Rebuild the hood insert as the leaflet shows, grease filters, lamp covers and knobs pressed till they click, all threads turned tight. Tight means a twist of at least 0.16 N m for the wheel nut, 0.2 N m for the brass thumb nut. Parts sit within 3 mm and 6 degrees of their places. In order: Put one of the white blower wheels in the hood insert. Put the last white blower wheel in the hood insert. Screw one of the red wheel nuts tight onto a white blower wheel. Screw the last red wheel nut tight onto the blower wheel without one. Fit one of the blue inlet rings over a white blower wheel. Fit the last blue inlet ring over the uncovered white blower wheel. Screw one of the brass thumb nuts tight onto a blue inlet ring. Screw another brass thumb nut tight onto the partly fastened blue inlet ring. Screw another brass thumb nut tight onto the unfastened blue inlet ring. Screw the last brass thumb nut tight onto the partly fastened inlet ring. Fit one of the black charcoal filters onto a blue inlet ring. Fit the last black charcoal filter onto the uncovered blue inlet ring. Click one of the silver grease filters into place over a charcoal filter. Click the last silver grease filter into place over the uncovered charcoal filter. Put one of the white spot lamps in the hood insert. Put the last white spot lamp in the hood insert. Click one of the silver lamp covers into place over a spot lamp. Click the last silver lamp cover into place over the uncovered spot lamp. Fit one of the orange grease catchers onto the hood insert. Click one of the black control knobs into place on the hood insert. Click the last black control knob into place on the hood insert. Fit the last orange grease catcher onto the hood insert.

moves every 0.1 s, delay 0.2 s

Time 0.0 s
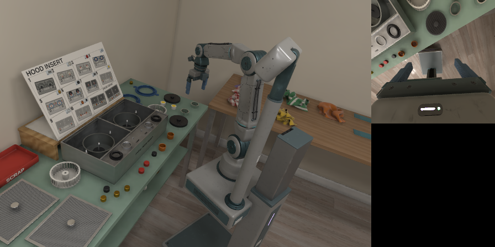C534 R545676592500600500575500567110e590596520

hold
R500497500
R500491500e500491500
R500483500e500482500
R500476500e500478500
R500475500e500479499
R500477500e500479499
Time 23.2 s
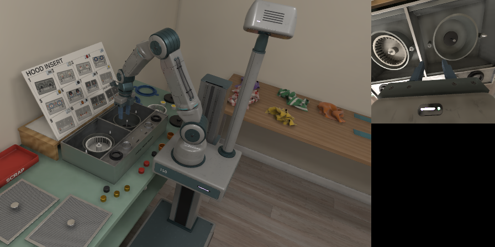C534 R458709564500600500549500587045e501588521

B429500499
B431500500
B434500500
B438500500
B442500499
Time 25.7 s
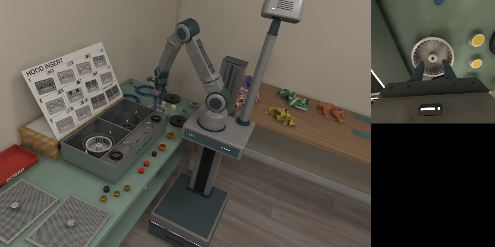C534 R496731630500600500549500587045e520596594

R500501501
R499503501
R499505500
R499506500
R500506500
R500505500
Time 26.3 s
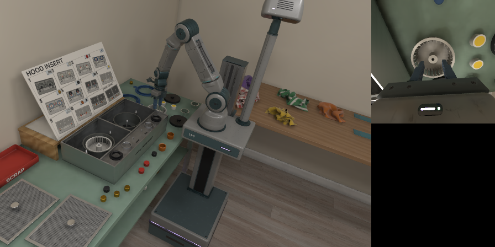C534 R495733630500600500549500587045e519597595

R500505500
R499506500
R499506500
R500506500
R501505500
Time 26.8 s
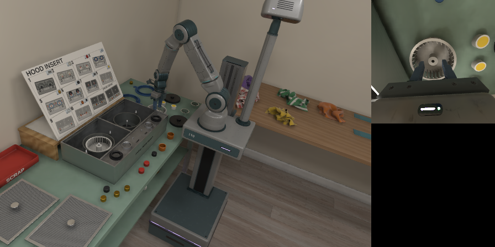C534 R495736630500600500549500587045e517599597

R500506500
R500506500
R500506500
R500505500
R500505500
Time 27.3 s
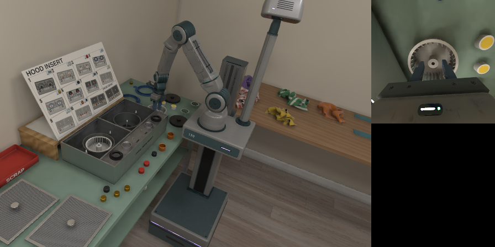C534 R495739630500600500549500587045e515601599

R500506500
R500506500
R500505500
R500505500
R500506500
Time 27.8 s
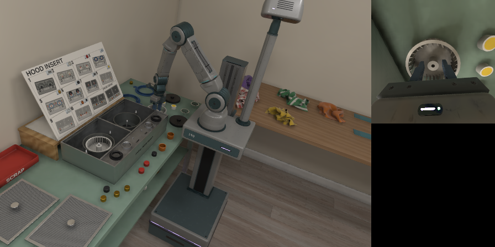C534 R495742630500600500549500587045e514603601

R500505500
R500503500
hold
hold
R500500500500501501460
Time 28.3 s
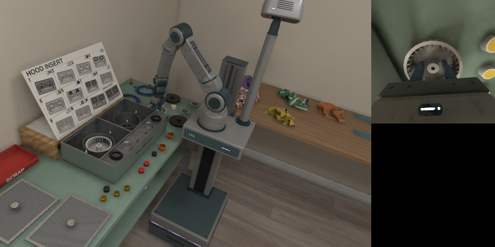C534 R495745630500600500549500587045e513604602

R500500500500501501460
R500499500500500500460
R500500499500499500490
R500500499500500500490
R501499500500500500490
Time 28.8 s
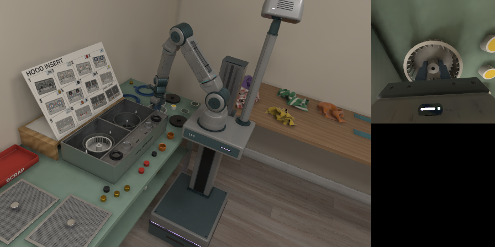C534 R495745630499600500550500587027e513604603

hold
R500500500
hold
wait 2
R500489500
R500477500499500499500
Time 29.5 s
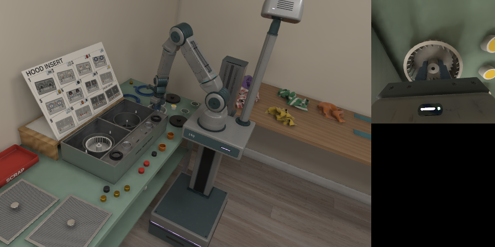C534 R495745630499600500550500587027e513604603

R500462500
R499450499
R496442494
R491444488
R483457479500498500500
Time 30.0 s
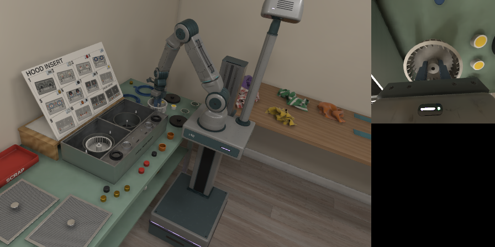C534 R495726630500600499550501587027e525592590

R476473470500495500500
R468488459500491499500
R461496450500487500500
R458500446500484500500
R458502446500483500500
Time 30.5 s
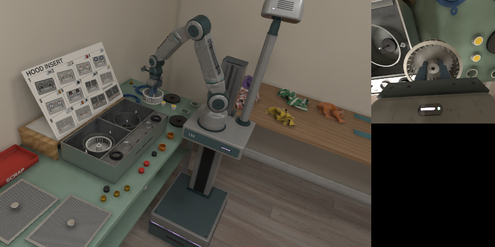C534 R482710614501600500541500591028e530587577

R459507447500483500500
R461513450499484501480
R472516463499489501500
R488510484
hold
